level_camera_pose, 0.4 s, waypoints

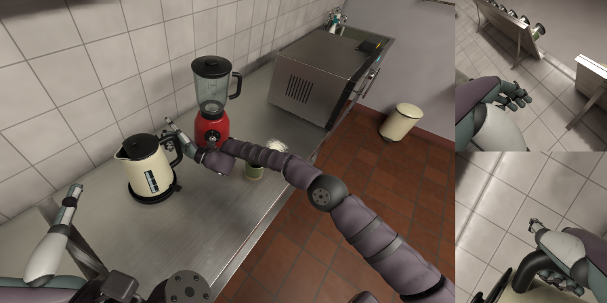R -224 546 525, -93 -19 -31, -31 -5 95, 0, tips 59 114 87, 21 40 83, 5 43 77, -12 42 73, -28 43 76. L -259 263 134, -50 -9 86, 83 25 51, 114, tips 15 24 137, 21 -109 141, 4 -109 141, -13 -110 136, -28 -111 118. Camera 733, 4 74 67, 100 -5 0
R444637381407481469469495595000t500500500i500500500m500500500r500500500l500500500 L435566284450491586583525551114t500500500i500500500m500500500r500500500l500500500

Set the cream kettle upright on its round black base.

R444638381407479469469496595000i501502497m500501499 L435566283450491586583525551114
